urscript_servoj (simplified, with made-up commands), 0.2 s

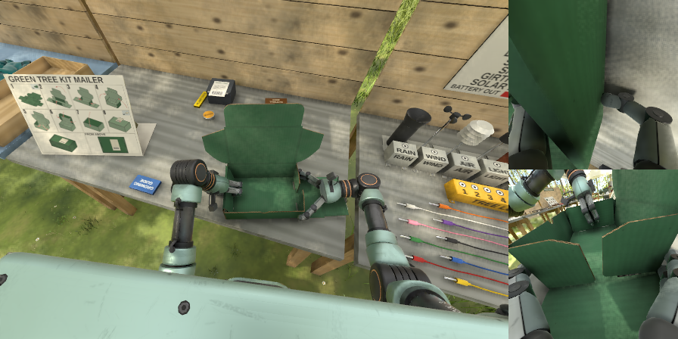R joints 15 10 63 87 -100 -5, 456 -96 31, -13 97 -19, 98 11 -14, 126, tips 0 -92 134, 12 98 131, -12 97 132. L joints -5 -9 116 10 -96 -85, 442 133 15, 27 -31 -91, -3 94 -33, 18, tips 0 18 127, 12 -18 129, -12 -16 127. Torso joints 711. Base. Head 7 56. Camera 121 8 661, 55 7 -83, 12 -99 0
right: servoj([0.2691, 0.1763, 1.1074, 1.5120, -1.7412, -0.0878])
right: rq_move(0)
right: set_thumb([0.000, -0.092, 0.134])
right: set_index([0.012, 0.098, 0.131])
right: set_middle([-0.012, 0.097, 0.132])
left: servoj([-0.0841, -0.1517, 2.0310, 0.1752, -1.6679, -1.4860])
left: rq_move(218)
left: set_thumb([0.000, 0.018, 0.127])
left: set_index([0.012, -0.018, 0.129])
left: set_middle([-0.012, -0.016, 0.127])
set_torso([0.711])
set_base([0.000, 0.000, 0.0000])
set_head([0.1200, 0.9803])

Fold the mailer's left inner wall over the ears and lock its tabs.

right: servoj([0.2751, 0.1714, 1.1012, 1.5077, -1.7509, -0.0869])
right: set_thumb([0.000, -0.089, 0.136])
right: set_index([0.012, 0.095, 0.133])
right: set_middle([-0.012, 0.091, 0.137])
left: servoj([-0.0916, -0.0404, 2.0051, 0.3926, -1.6206, -1.4413])
left: rq_move(248)
left: set_thumb([0.000, 0.005, 0.121])
left: set_index([0.012, -0.009, 0.126])
left: set_middle([-0.012, -0.008, 0.124])
set_base([0.000, 0.000, -0.0002])
set_head([0.1181, 0.9800])
